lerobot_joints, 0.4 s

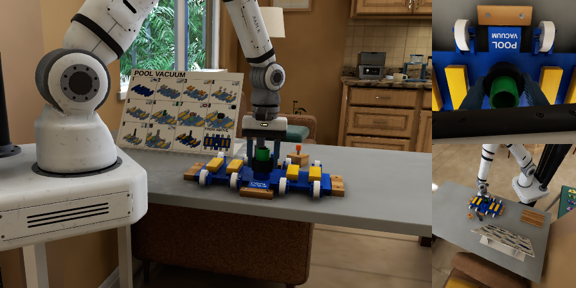R joints -3 34 118 0 27 130, 521 26 879, 0 0 -100, -79 61 0, 54. Torso joints 534. Base. Camera -60 -752 1169, 48 84 -24, 87 -49 2
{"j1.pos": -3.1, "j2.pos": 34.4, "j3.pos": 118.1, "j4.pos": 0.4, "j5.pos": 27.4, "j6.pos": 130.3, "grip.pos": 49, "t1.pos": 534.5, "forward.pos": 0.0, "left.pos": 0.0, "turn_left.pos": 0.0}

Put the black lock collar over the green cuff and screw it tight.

{"j1.pos": -3.1, "j2.pos": 34.6, "j3.pos": 118.2, "j4.pos": 0.3, "j5.pos": 27.1, "j6.pos": 164.4, "grip.pos": 39, "t1.pos": 534.4, "forward.pos": 0.2, "left.pos": 0.1, "turn_left.pos": 0.0}
